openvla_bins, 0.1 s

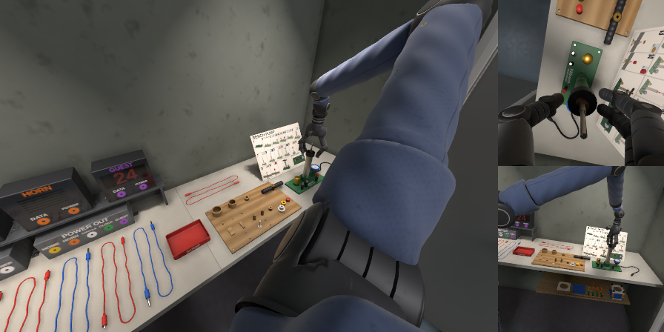R 356 -81 1018, 0 82 57, -74 -38 55, 60, tips 0 -42 176, 15 41 178, -15 40 178. Base. Head -57 33. Camera 701, 0 -83 -55

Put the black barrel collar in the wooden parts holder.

128 128 128 128 161 151 101 128 128 128 128 128 128 128 128 128 128 128 128 128 128
